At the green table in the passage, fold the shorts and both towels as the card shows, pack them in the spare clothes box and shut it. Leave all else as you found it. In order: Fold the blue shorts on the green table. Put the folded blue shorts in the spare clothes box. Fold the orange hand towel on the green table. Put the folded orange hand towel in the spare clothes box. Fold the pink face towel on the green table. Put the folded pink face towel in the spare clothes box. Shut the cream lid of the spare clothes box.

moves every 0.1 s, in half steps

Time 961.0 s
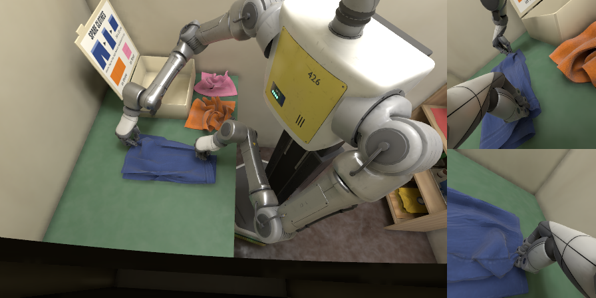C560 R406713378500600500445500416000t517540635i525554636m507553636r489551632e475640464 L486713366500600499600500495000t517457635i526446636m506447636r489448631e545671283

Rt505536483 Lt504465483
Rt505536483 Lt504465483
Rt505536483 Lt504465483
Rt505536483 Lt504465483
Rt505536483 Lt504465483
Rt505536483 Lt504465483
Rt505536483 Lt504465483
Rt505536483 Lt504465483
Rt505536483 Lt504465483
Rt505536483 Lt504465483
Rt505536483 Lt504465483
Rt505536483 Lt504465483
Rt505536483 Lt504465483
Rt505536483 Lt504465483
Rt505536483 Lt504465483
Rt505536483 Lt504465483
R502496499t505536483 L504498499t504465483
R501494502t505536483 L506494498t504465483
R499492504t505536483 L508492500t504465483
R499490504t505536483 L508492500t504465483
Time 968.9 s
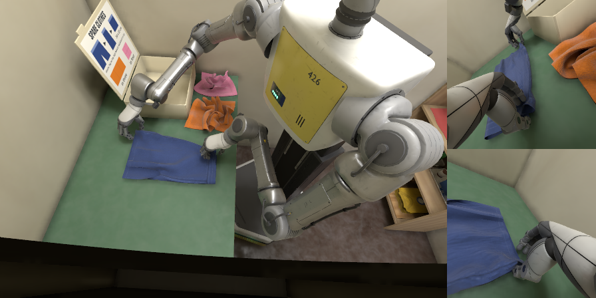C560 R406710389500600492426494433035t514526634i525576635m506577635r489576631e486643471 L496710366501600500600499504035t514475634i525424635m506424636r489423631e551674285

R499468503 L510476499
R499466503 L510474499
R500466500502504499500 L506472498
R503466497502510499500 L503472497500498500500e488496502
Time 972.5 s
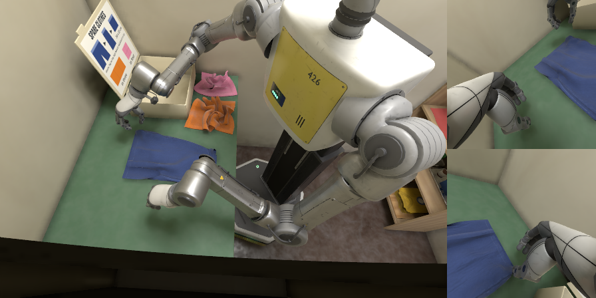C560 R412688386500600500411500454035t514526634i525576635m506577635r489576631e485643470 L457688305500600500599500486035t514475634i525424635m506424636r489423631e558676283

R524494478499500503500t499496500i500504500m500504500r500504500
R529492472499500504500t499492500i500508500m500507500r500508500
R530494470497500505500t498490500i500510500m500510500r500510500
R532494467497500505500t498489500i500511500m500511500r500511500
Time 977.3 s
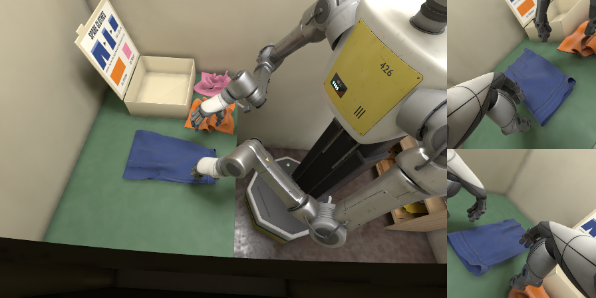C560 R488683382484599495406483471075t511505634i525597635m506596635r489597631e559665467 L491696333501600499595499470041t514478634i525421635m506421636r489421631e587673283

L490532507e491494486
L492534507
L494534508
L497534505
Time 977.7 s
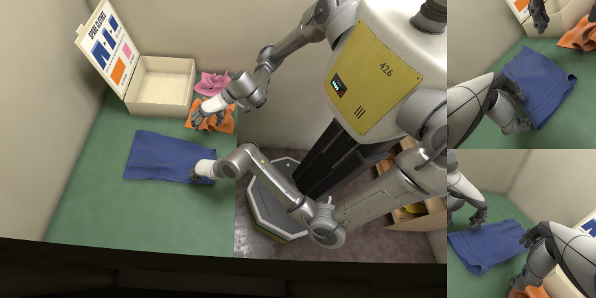C560 R488683382484599495406483471075t511505634i525596635m506596635r489597631e559665467 L489704335501600500595499470041t514478634i525421635m506421636r489420631e586672283

L499534503e499496490
L499532503e491490478
L498530501e495494485
L500526500
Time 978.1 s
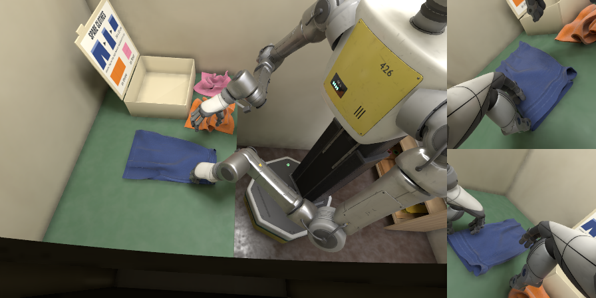C560 R488683382484599495406483471075t511505634i525597635m506596635r489597631e559665467 L488712336501600500595499470041t514478634i525421635m506421636r489420631e585671280

L503518501
L503512501
L502508499
L501506497
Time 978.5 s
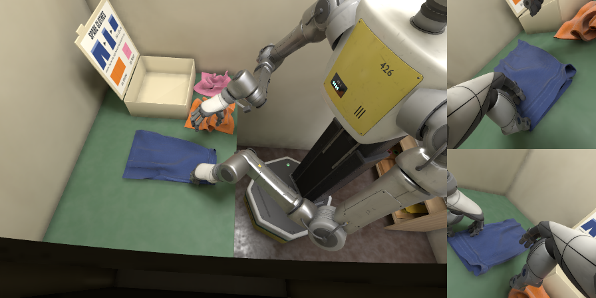C560 R488683382484598495406483471075t511505634i525597635m506596635r489597631e559665467 L488714336500600500595500470039t514476634i525421635m506421635r489421631e586672281

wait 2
Lt500500501i500501500m500502500r500502500
Lt501496501i500504500m500505500r500505500
hold
Lt501495500i500504500m500505500r500505500
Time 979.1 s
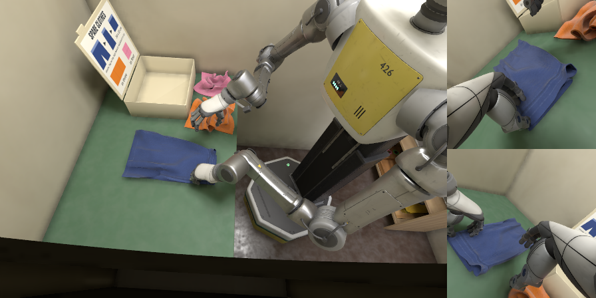C560 R488683382484599495406483471075t511505634i525596635m506596635r489597631e559665467 L488714336500600500595500470033t515473634i525423635m506425635r489425631e586672281

Lt501495500i500504500m500505500r500505500
Lt501495500i500505500m500505500r500505500
Lt501495500m500505500r500505500
Lt501495500i500505500m500505500r500505500
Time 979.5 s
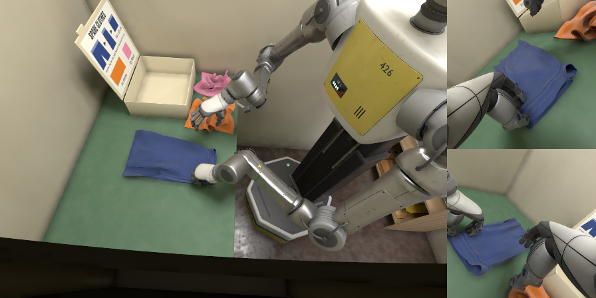C560 R488683382484599495406483471075t511505634i525596635m506596635r489597631e559665467 L488714336500600500595500470025t515469635i525426636m506429636r489430631e586672281

Lt501495500i500506500m500505500r500505500
Lt501494500i500506500m500506500r500505500
Lt501494500i500507500m500506500r500505500
L506504498t501494499i499508499m500506499r500505500
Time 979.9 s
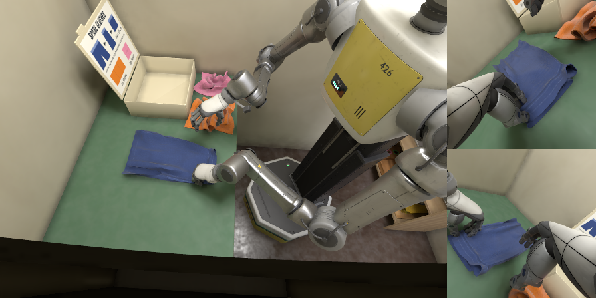C560 R488683382484599495406483471075t511505634i525596635m506596635r489597631e559665467 L488714336500600500595500470016t516464635i526430636m506434636r489437631e586672281

Lt501493499i499504499m500507499r500505500
Lt501493499m500507499r500505500
Lt501495500r500505500
Lt501495500m500506499r500505500
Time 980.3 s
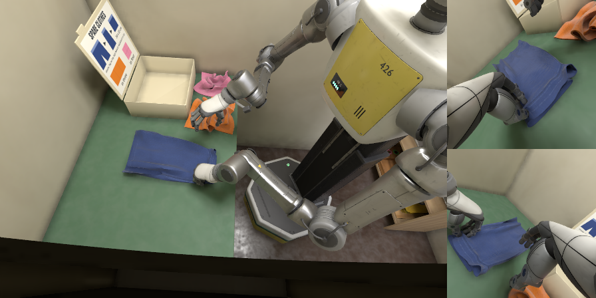C560 R488683382484599495406483471075t511505634i525596635m506596635r489597631e559665467 L488714336500600500595500470008t517459635i525431636m507439636r489443631e586672281

Lt501494500m500502499r500505500
Lt501493500r500504500
Lt501495499m500503499r500498500
Lt502484494i499509497m499508497
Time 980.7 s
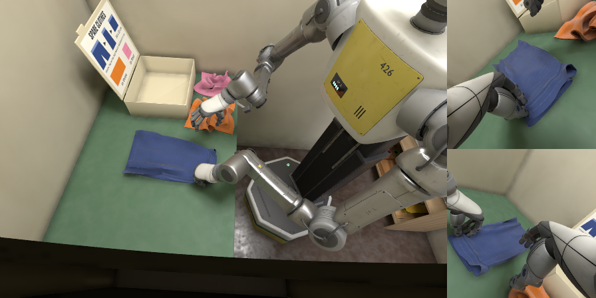C560 R489683382484599495406483471075t511505634i525597635m506596635r489597631e559665467 L488714336500600500595500469006t517457636i525432636m507438636r489447631e586672281

Lt503472488i498516495m499512496r500497500
Lt504465483i498520493m499514494
Lt504468484i498517494
Lt504469484
Lt504469484
Lt504469484
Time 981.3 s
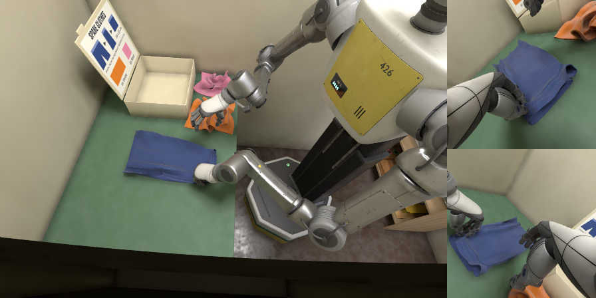C560 R488683382484599495406483471075t511505634i525596635m506596635r489597631e559665467 L488714336500600500595500469000t518453634i525436635m506439637r489444631e586672281

Lt504469484
Lt504469484
Lt504469484
Lt504469484
Lt504469484
Lt504469484
Lt504469484
Lt504469484
Lt504469484
Lt504469484
Lt504469484
Lt504469484
Lt504469484
Lt504469484
Lt504469484
Lt504469484
L506500498t504469484
L507494496t504469484
L509488495t504469484
L511484495t504470484
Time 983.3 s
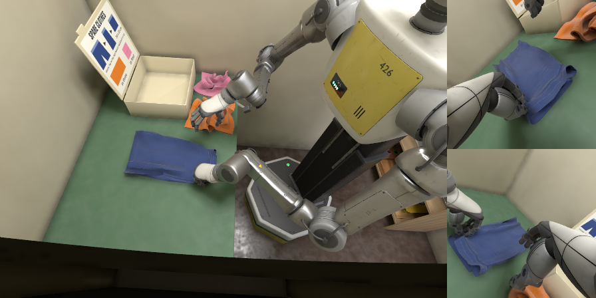C560 R488683382484599495406483471075t511505634i525596635m506596635r489597631e559665467 L489713336500600500595500469000t518452634i525436635m506440637r489444631e586672280

L511488495t504470484
L511492495t504470484
L514496491t504470484
L516498491t504470484
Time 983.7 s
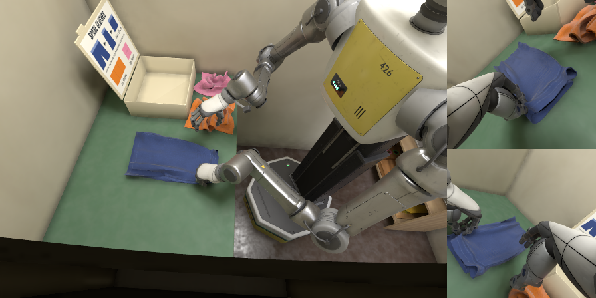C560 R488683382484599495406483471075t511505634i525596635m506596635r489597631e559665467 L491711334500600500595500470000t518452634i525436635m506440637r489444631e588672279

L518498490t504470484
L518498490t504470484
L519500488t504470484
L521500487t504470484
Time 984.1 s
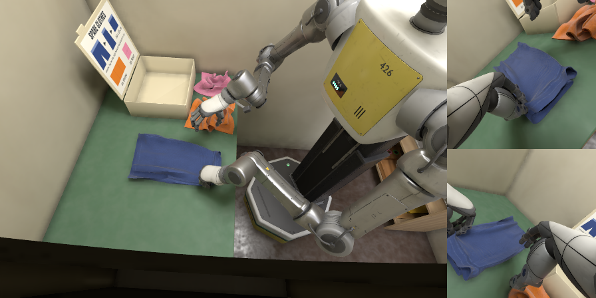C560 R488683382484599495406483471075t511505634i525596635m506596635r489597631e559665467 L494711332500600500595500470000t518452634i525436635m506440637r489444631e591673277

L521498487t504470484
L522498489t504470484
L522498489t504470484
L521500487t504470484
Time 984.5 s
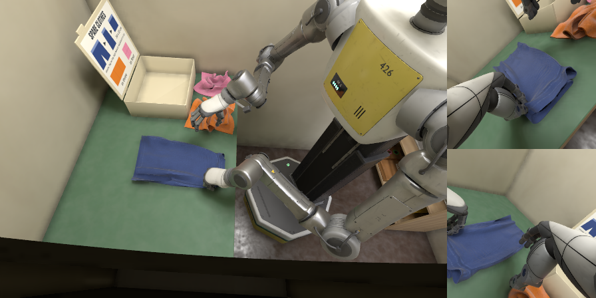C560 R488683382484599495406483471075t511505634i525596635m506596635r489597631e559665467 L499711330500600500595500470000t518452634i525436635m506440637r489444631e595673275

L514498491t504470484
L507498496t504470484
Lt504470484
Lt504470484
Lt504470484
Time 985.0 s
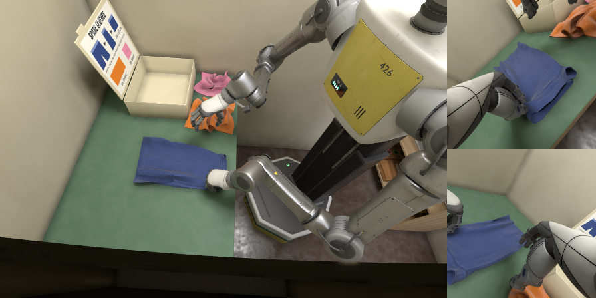C560 R488683382484599495406483471075t511505634i525596635m506596635r489597631e559665467 L500711329500600500595500470000t518452634i525436635m506440637r489444631e597673274

Lt504470484
Lt504470484e504502505
Lt504470484e513512527
Lt504470484e520520544
Lt504470484
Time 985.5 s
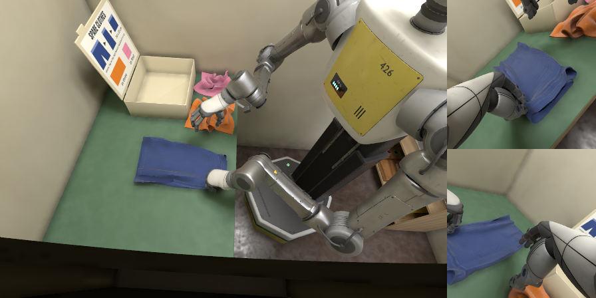C560 R488683382484599495406483471075t511505634i525596635m506596635r489597631e559665467 L500711329500600500595500470000t518452634i525436635m506440637r489444631e599676279

Lt504470484e504504513
Lt504470484
Lt504470484
Lt504470484
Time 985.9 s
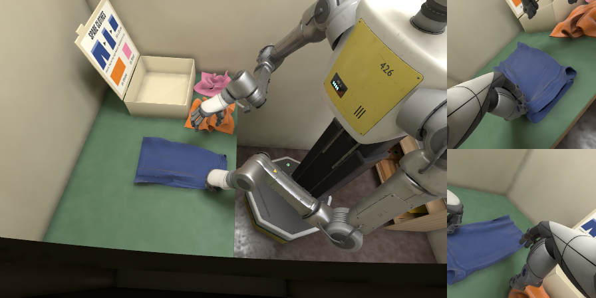C560 R488683382484599495406483471075t511505634i525596635m506596635r489597631e559665467 L500711329500600500595500470000t518452634i525436635m506440637r489444631e600676281

Lt504470484
Lt504470484
Lt504470484
Lt504470484
L504498499t504470484
L508500498t504470484
L513500494t504470484
L514498491t504470484
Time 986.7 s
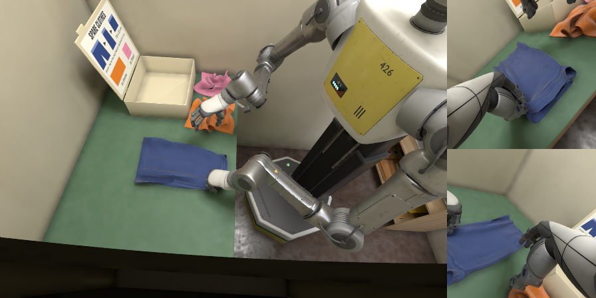C560 R488683382484599495406483471075t511505634i525597635m506596635r489597631e559665467 L501711329500600500595500470000t518452634i525436635m506440637r489444631e601676280

L516498491t504470484
L518500490t504470484
L518500490t504470484
L518500490t504470484
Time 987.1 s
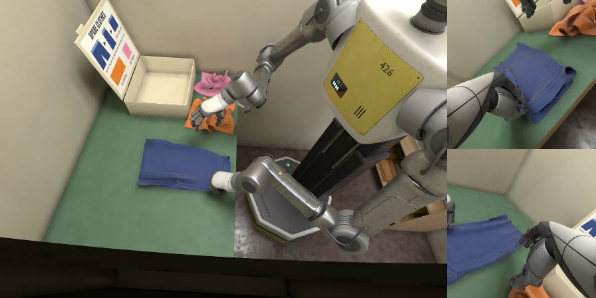C560 R488683382484599495406483471075t511505634i525596635m506596635r489597631e559665467 L505711327500600500595500470000t518452634i525436635m506440637r489444631e605676279

L518498492t504470484
L517498493t504470484
L516500491t504470484
L516500491t504470484
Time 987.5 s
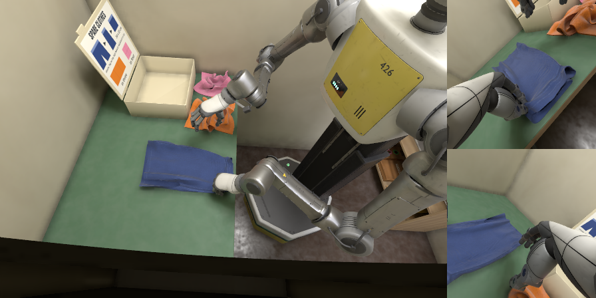C560 R488683382484599495406483471075t511505634i525596635m506596635r489597631e559665467 L508712325500600500595500470000t518452634i525436635m506440637r489444631e608677277

L515498493t504470484
Lt504470484
L504500499t504470484
Lt504470484
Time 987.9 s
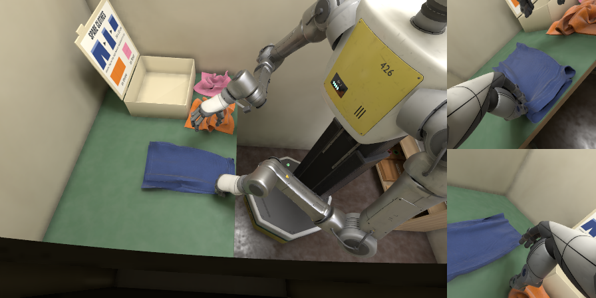C560 R488683382484599495406483471075t511505634i525596635m506596635r489597631e559665467 L510712324500600500595500470000t518452634i525436635m506440637r489444631e610677277

Lt504470484
Lt504470484
Lt504470484
L508498498t504470484
L511498495t504470484
L515500493t504470484
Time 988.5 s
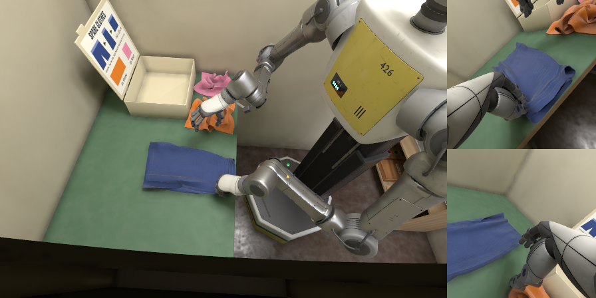C560 R488683382484599495406483471075t511505634i525596635m506596635r489597631e559665467 L510712324500600500595500470000t518452634i525436635m506440637r489444631e610677276

L516498491t504470484
L518498490t504470484
L518500490t504470484
L518500492t504470484
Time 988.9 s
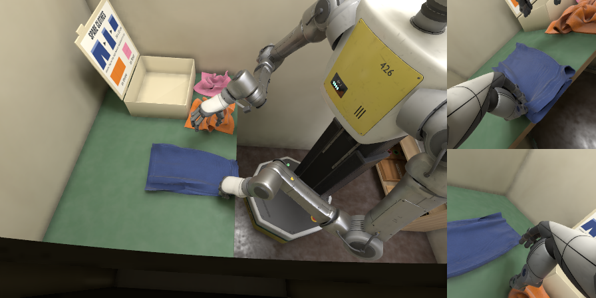C560 R488683382484599495406483471075t511505634i525596635m506596635r489597631e559665467 L514712322500600500595500470000t518452634i525436635m506440637r489444631e614676275

L518500492t504470484
L517500493t504470484
L517500493t504470484
L515500493t504470484
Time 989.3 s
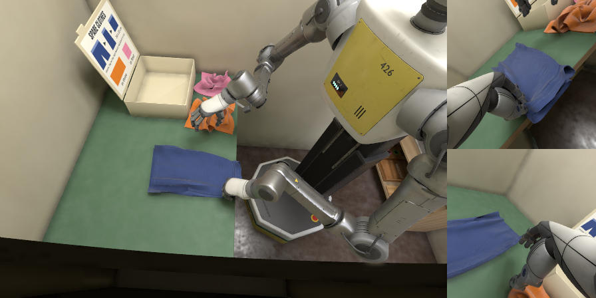C560 R488683382484599495406483471075t511505634i525596635m506596635r489597631e559665467 L517712321500600500595500470000t518452634i525436635m506440637r489444631e617676274

L513500494t504470484
Lt504470484
L504498499t504470484
Lt504470484
Lt504470484
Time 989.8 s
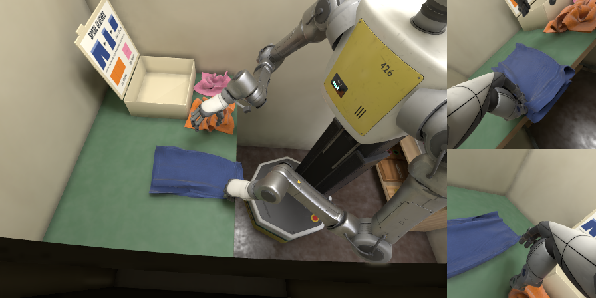C560 R488683382484599495406483471075t511505634i525596635m506596635r489597631e559665467 L518712320500600500595500470000t518452634i525436635m506440637r489444631e619676273

Lt504470484
R504498499t500499500i500501500m500501500r500501500 Lt504470484
R512502490499500503500 L504498499t504470484
R522508483498500507500 L506498498t504470484
R529510478499498509500 L508500498t504470484
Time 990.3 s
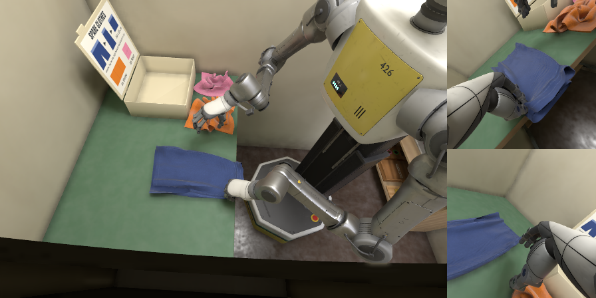C560 R491685379481598494407480471076t511505634i525597635m506597635r489598631e561666465 L519712320500600500595500470000t518452634i525436635m506440637r489444631e619676273

R530512476498498507500 L508500498t504470484
R530514474498500507500 L508498498t504470484
R532514473496500508500 L506498498t504470484
R533514473497498509500 L506498498t504470484
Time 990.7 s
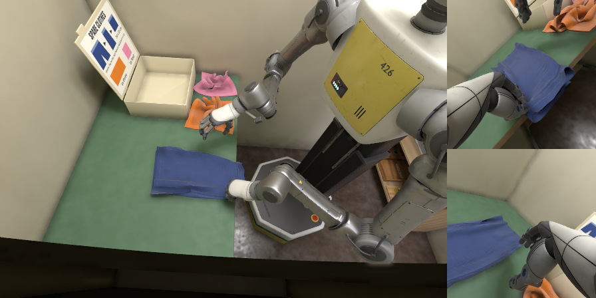C560 R497688374475596492408474470077t511505634i525597635m506597635r489598631e568670462 L520712319500600500595500470000t518452634i525436635m506440637r489444631e620676273

R535516472497498509500 L506498498t504470484
R535516472497498509500e532512488 L506498498t504470484
R537516472497498509500e532510488 L506498498t504470484
R537518470497498509500e535510485 Lt504470484
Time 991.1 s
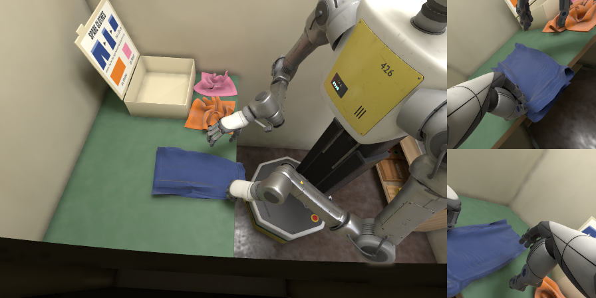C560 R505691367468594490411466470077t511505634i525597635m506597635r489598631e576673459 L521712319500600500595500470000t518452634i525436635m506440637r489444631e621676272

R539518469497498509500e537510484 Lt504470484
R537520472497500509500e537510484 Lt504470484
R537520472497500509500e537508484 Lt504470484
R540518469495498510500e536506487 Lt504470484
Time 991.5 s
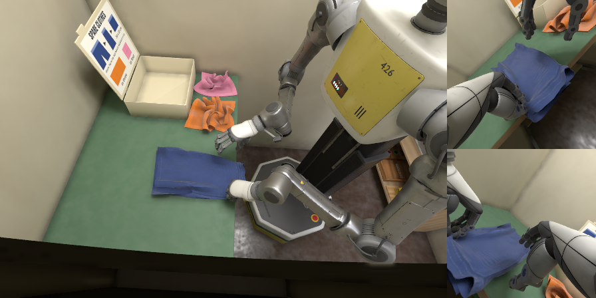C560 R511695362462592488413460470077t511505634i525597635m506597635r489598631e585675455 L521712319500600500595500470000t518452634i525436635m506440637r489444631e621676272

R544518467495496510500 L503500501t504470484
R548518466497496509500 Lt504470484
R549518468497498509500 Lt504470484
R547518469497498509500 L502498499t504470484
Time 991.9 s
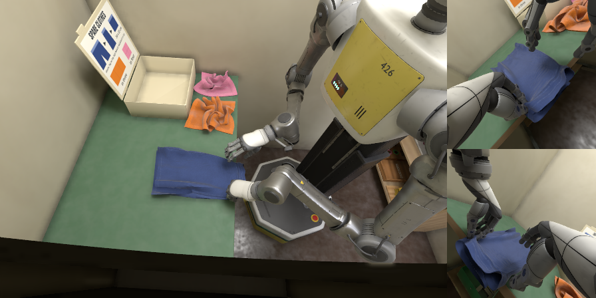C560 R522699353455588484418452470077t511505634i525597635m506597635r489598631e593676452 L521712319500600500595500470000t518452634i525436635m506440637r489444631e621676273

R543520470497498509500e520502490 Lt504470484
R534520475496498508500 Lt504470484
R527520479496498508500 Lt504470484
R517522482496498508500 Lt504470484
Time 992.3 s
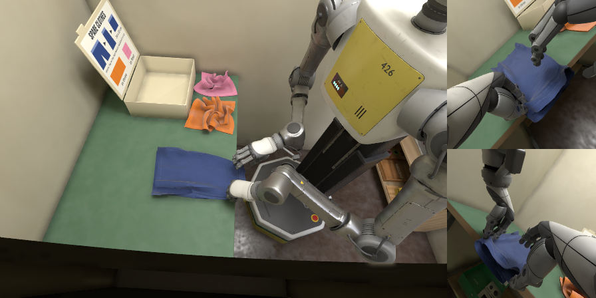C560 R528703348450584482421446470077t511505634i525597635m506597635r489598631e597677449 L521712319500600500595500470000t518452634i525436635m506440637r489444631e621676272

R508524485496498508500 Lt504470484
R497528490496498508500 Lt504470484
R492530494496498508500 Lt504470484
R486532496498500507500 Lt504470484
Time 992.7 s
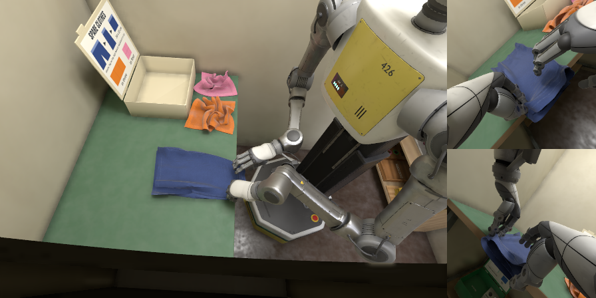C560 R528710345444580479425440471077t511505634i525597635m506597635r489598631e595677448 L521712319500600500595500470000t518452634i525436635m506440637r489444631e621676272

R484530497497500505500 Lt504470484
R489518497 Lt504470484
Lt504470484
R501498502501500502500 Lt504470484
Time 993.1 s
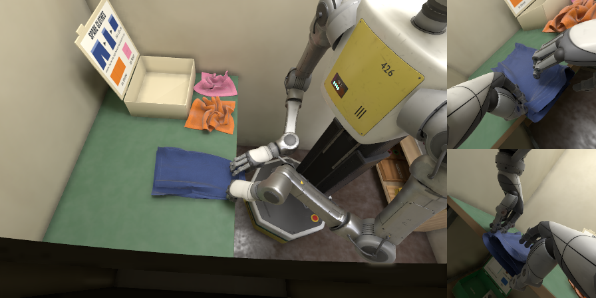C560 R525714345443579478426439472077t511505634i525597635m506597635r489598631e592678447 L521712319500600500595500470000t518452634i525436635m506440637r489444631e621676272

R503498501 Lt504470484
Lt504470484
Lt504470484
Lt504470484
R501498502 L501498502t504470484
Lt504470484
Lt504470484
L503498501t504470484
Lt504470484
Lt504470484
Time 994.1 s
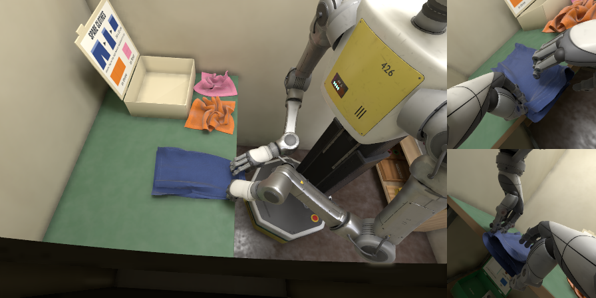C560 R525714345442579478427438471077t511505634i525597635m506597635r489598631e592678448 L521712319500600500595500470000t518452634i525436635m506440637r489444631e621676273

R503504501498500501500t499495499i499505500m500505500r500505500 Lt504470484
R501512497497500503500t499494499i499506500m500506500r500506500 Lt504470484
R501516496498500507500i500505500 Lt504470484
R502518493497500509500 Lt504470484
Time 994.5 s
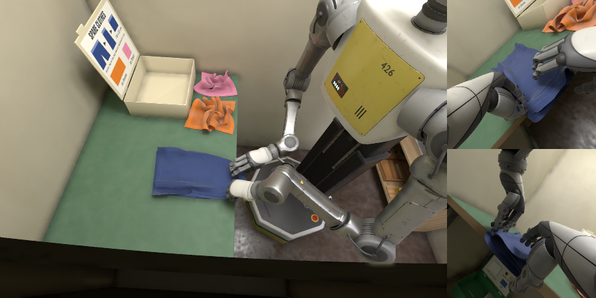C560 R525716344440577477428436472087t510500633i525603635m506603635r489603631e591678447 L521712319500600500595500470000t518452634i525436635m506440637r489444631e621676273

R502516493496500508500r500501500 Lt504470484
R500510494498500507500 Lt504470484
R496506495 Lt504470484
R494504494 Lt504470484
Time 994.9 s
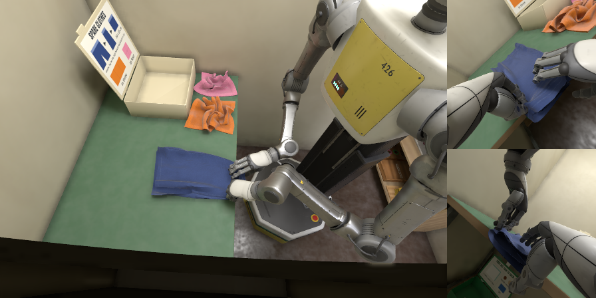C560 R524719343436573476432432474088t510499633i525603635m506603635r489604631e589678445 L521712319500600500595500470000t518452634i525436635m506440637r489444631e621676273

R489502493 Lt504470484
R484500495 Lt504470484
R480498496 Lt504470484
R480498496 Lt504470484
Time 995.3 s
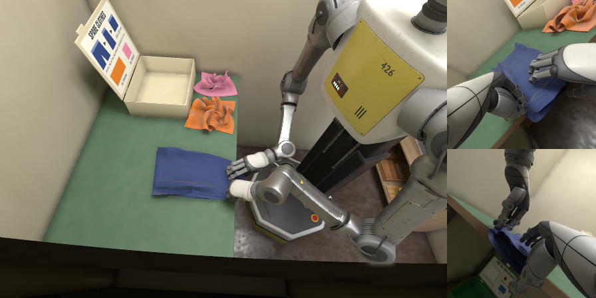C560 R521719341437573476431432474088t510499633i525603635m506603635r489604631e587679443 L521712319500600500595500470000t518452634i525436635m506440637r489444631e621676273

R480498496 Lt504470484
R480498498 Lt504470484
R485500498 Lt504470484
Lt504470484
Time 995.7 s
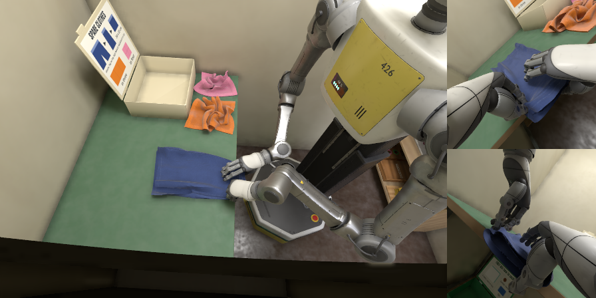C560 R517719341437574476431432473088t510499633i525603635m506603635r489604631e584679442 L521712319500600500595500470000t518452634i525436635m506440637r489444631e621676273

Lt504470484
Lt504470484
R501498502 Lt504470484
Lt504470484
Lt504470484
Lt504470484
R501498502 Lt504470484
Lt504470484
Lt504470484
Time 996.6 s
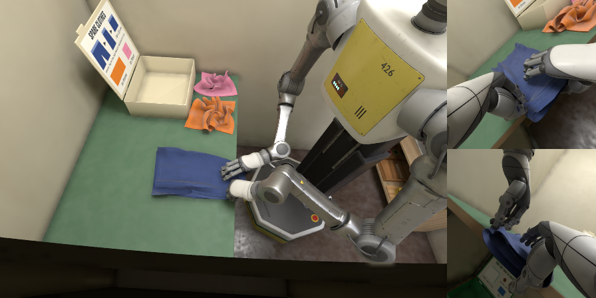C560 R516719341437574476431432474088t510499633i525603635m506603635r489604631e584679442 L521712319500600500595500470000t518452634i525436635m506440637r489444631e621676273

Lt504470484
Rt501504501i500499500m500498500r500498500 Lt504470484
R506496505t501507501i500495500m500495500r500495500 Lt504470484
R509496508r500495500 Lt504470484
R508496506i500495500m500495500r500495500 Lt504470484
R506496505t500503500i500495500m500495500r500495500 Lt504470484
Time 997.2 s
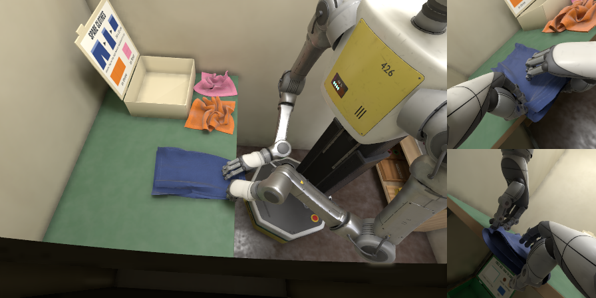C560 R517719342437574476431432474077t511505634i525598635m506598635r489599631e585679443 L521712319500600500595500470000t518452634i525436635m506440637r489444631e621676273

R505496503i500495500m500495500r500495500 Lt504470484
R505496503t500502500i500495500m500495500r500495500 Lt504470484
R507496502t500503500i500495500m500495500r500495500 Lt504470484
R507496502i500495500m500495500r500495500 Lt504470484
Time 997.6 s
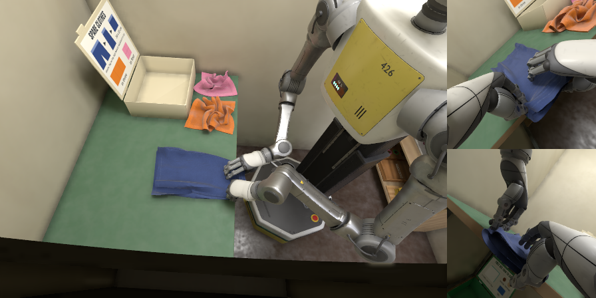C560 R518718342437574476431432474069t511507634i525592635m506592635r489593631e585679444 L521712319500600500595500470000t518452634i525436635m506440637r489444631e621676273

R505496503t500503500i500495500m500495500r500495500 Lt504470484
R505496503t501503500i500495500m500495500r500495500 Lt504470484
R505496503i500495500m500495500r500495500 Lt504470484
R505496503t501503500i500495500m500495500r500495500 Lt504470484
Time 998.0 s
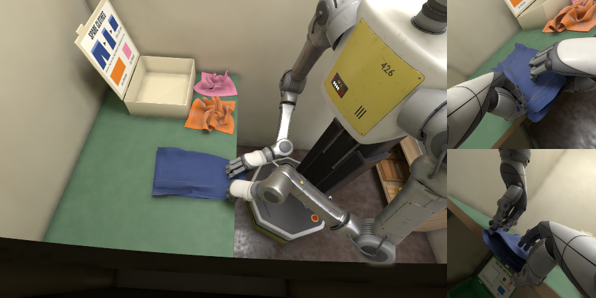C560 R519717343437574476431432474059t512510634i525586635m506586635r489586631e586679445 L521712319500600500595500470000t518452634i525436635m506440637r489444631e621676273

R505496503t501504500i500495500m500495500r500495500 Lt504470484
R505496503t501504500i500495500m500495500r500495500 Lt504470484
R505496503t501505500i500495500m500495500r500495500 Lt504470484
R505496503t501505500i500495500m500495500r500495500 Lt504470484
